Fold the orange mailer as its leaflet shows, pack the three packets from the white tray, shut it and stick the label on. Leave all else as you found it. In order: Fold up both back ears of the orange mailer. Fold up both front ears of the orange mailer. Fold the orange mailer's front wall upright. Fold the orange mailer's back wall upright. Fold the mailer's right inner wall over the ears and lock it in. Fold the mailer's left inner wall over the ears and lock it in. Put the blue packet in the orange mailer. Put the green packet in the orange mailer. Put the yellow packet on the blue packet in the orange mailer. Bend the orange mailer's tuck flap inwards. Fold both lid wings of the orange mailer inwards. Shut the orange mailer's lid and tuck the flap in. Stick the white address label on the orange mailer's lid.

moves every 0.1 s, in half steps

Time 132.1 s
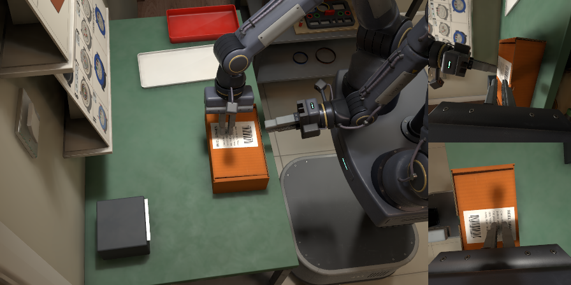C561 R513740390498597475400496492009e574641435 L538737393403524492524597502008e620649403

R536520504
R519524502
R506516499
R501510498
R503504500
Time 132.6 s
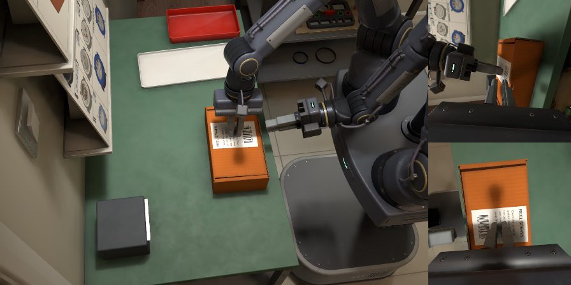C561 R519744391498597475400496492009e576640435 L539737393404526492526597502008e619648402

R506492499
R519482502
R534476502
R546490504
R546508504
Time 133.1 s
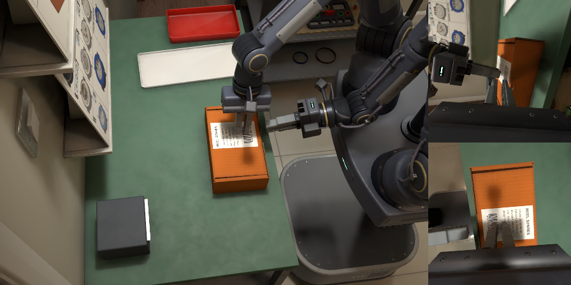C561 R525741391498597475400496492009e580638438 L539737393404526492526597502008e619648402

R534520502
R517522501
R506518499
R501510498
R503512500
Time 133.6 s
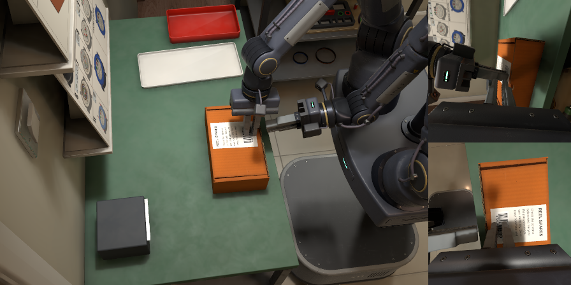C561 R529744392498597475400496492009e581637438 L539737393404526492526597502008e619648402

hold
hold
R494474521501500498507e512494510
R483438543501500498522
R471424567
R465434587500500500534 L501492498501500498511
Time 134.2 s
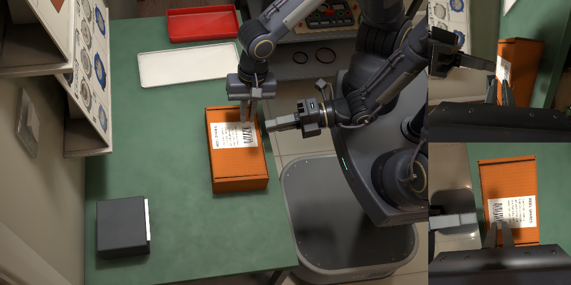C561 R526736397499597476400496492009e585635444 L538737393404526492526597502008e619648402

R463448599 L496468492502500491500
R466452601500500500525 L491442480501500483526
R472454607 L486430473502500478500
R477458610500500500508e514498540 L480430471503500477531
R479462612 L474434471502500478500
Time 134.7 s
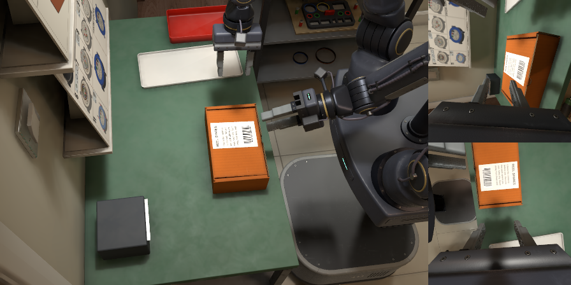C561 R518723427499597475400496492060e588634457 L535724388409540492540592503048e624633376

R482466601 L476442473501500483500
R490478566 L485464483500500490500
R497490526
R502498501
hold
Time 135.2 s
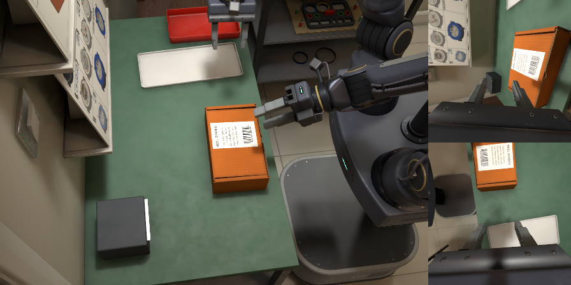C561 R515718441499597475400497492060e589634462 L531717385412547493547588504050e626630362

hold
L501498498
hold
hold
hold
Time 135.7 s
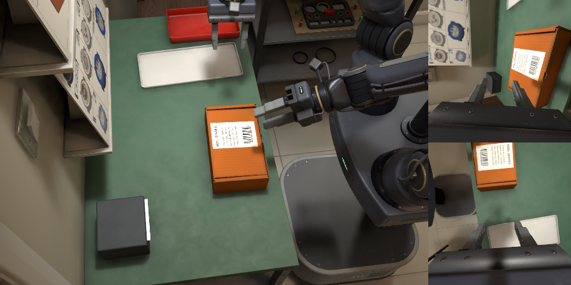C561 R515718441499597475400497492060e589634461 L531717385412547493547588504050e626630362

hold
hold
hold
hold
hold
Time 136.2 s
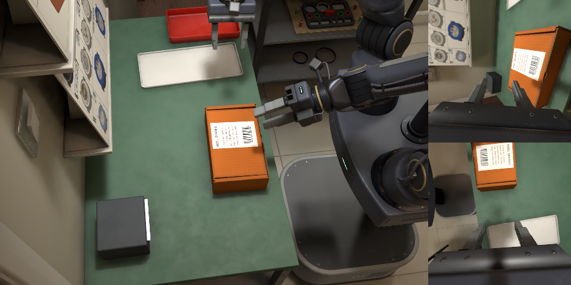C561 R515718441499597475400497492060e589634461 L531717385412547493547588504050e626630362

done
